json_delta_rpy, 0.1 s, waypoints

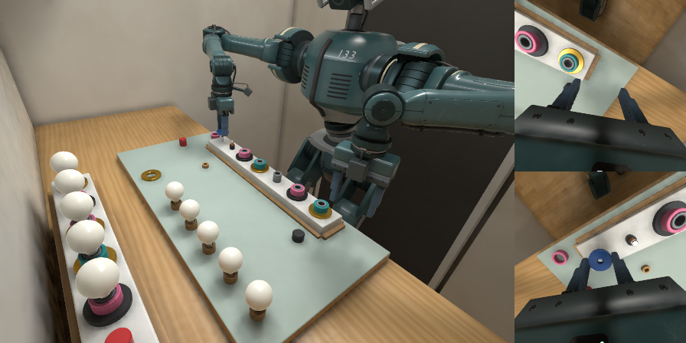R 328 -232 918, 0 0 -100, 26 96 0, 40. L 331 298 949, 0 0 -100, -26 97 0, 70. Base. Camera 775 523 1287, -54 -66 -52, -79 60 5

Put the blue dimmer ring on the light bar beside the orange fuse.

{"right": {"position": {"x": 0.8, "y": -0.7, "z": -3.0}, "rotation": {"roll": 0.4, "pitch": 0.0, "yaw": 0.3}, "grip": 0.28}, "left": {"position": {"x": -0.3, "y": -0.1, "z": -0.2}, "rotation": {"roll": 0.1, "pitch": -0.4, "yaw": -0.4}}, "base": {"forward": -0.5, "left": -0.1, "turn_left": 0.0}}
